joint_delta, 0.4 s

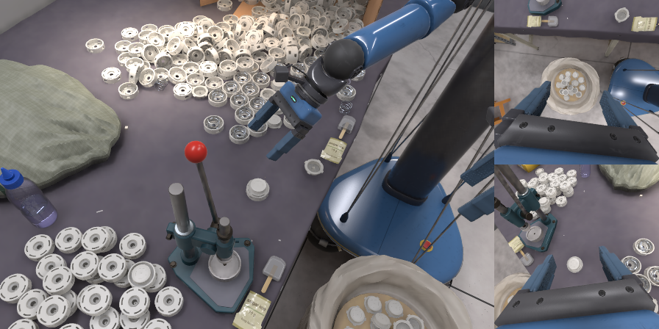R joints 22 -13 101 -10 -46 -162, 462 -400 162, 58 -37 -73, -57 -82 -3, 82. L joints -30 -2 112 6 -89 120, 427 -14 236, 26 -27 -93, -96 -2 -26, 94. Torso joints 817. Camera 919 -202 755, -52 -27 -81, -52 86 5

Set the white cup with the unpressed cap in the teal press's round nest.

R435487409329665672500
